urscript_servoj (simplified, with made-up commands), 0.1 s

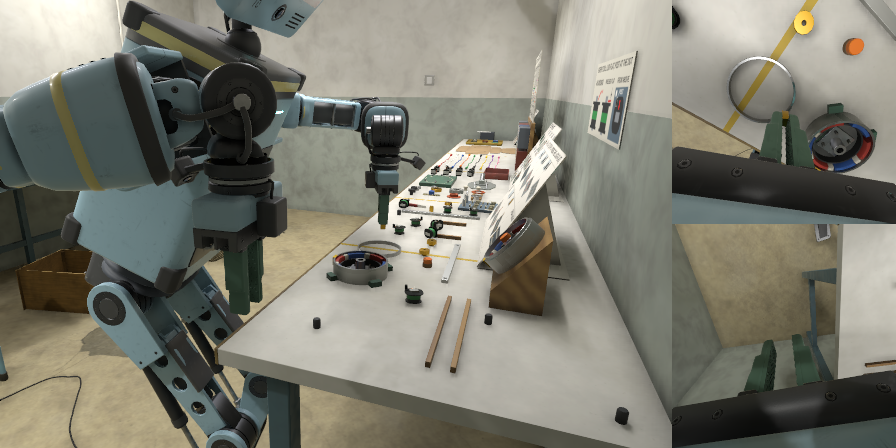R joints 135 109 -99 136 93 -101 -145, 267 -464 169, -1 1 -100, 13 99 1, 21. L joints 109 42 -92 126 -97 88 -84, 385 150 95, -1 0 -100, 20 -98 0, 7. Torso joints 415. Base. Camera 433 -896 385, -15 95 -28, 99 15 0
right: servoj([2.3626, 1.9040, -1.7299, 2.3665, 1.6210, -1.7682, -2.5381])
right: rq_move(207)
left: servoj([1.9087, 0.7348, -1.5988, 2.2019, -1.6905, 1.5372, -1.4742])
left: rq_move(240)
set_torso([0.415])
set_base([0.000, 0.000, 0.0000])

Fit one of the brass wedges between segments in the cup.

right: servoj([2.3626, 1.9052, -1.7301, 2.3668, 1.6213, -1.7676, -2.5389])
left: servoj([1.8932, 0.5766, -1.5802, 2.1388, -1.6944, 1.5600, -1.1625])
left: rq_move(255)
set_base([0.000, 0.000, 0.0004])
